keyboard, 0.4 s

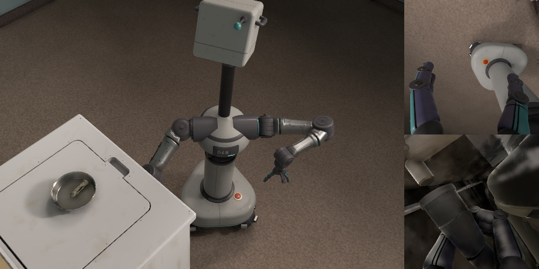R -151 1337 583, -52 -32 -79, -80 51 32, 0, tips 0 17 69, 8 -10 72, -8 -9 72. L 355 1482 921, 0 100 0, -100 0 -7, 83, tips 0 50 96, 8 -49 97, -8 -49 97. Camera 2161, 2 79 62, 100 -2 0

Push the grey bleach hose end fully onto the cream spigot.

R> r4
